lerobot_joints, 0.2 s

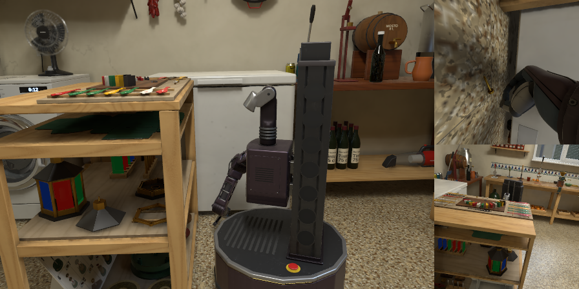R joints 55 46 -122 77 34 -81 103, 331 -435 44, -50 -49 -72, 70 -71 0, 0, tips 14 33 90, 16 42 91, 6 37 57, -8 35 51, -18 34 46. Torso joints 47. Base. Camera -140 1135 944, 31 -91 -27, -95 -32 -2
{"j1.pos": 54.5, "j2.pos": 46.3, "j3.pos": -122.4, "j4.pos": 77.2, "j5.pos": 33.6, "j6.pos": -80.8, "j7.pos": 103.2, "grip.pos": 0, "thumb_x.pos": 14.4, "thumb_y.pos": 33.0, "thumb_z.pos": 89.8, "index_x.pos": 16.1, "index_y.pos": 42.4, "index_z.pos": 91.1, "middle_x.pos": 5.6, "middle_y.pos": 37.2, "middle_z.pos": 56.6, "ring_x.pos": -8.0, "ring_y.pos": 35.3, "ring_z.pos": 50.6, "little_x.pos": -18.0, "little_y.pos": 33.7, "little_z.pos": 46.0, "t1.pos": 47.2, "forward.pos": 0.0, "left.pos": 0.0, "turn_left.pos": 0.0}

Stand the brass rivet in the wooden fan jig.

{"j1.pos": 54.7, "j2.pos": 46.7, "j3.pos": -122.2, "j4.pos": 78.0, "j5.pos": 33.4, "j6.pos": -81.3, "j7.pos": 103.0, "grip.pos": 0, "thumb_x.pos": 14.8, "thumb_y.pos": 35.4, "thumb_z.pos": 89.0, "index_x.pos": 16.1, "index_y.pos": 40.5, "index_z.pos": 90.0, "middle_x.pos": 5.6, "middle_y.pos": 37.3, "middle_z.pos": 56.8, "ring_x.pos": -8.0, "ring_y.pos": 35.3, "ring_z.pos": 50.6, "little_x.pos": -17.2, "little_y.pos": 33.8, "little_z.pos": 45.9, "t1.pos": 38.5, "forward.pos": -0.2, "left.pos": -0.1, "turn_left.pos": 0.0}
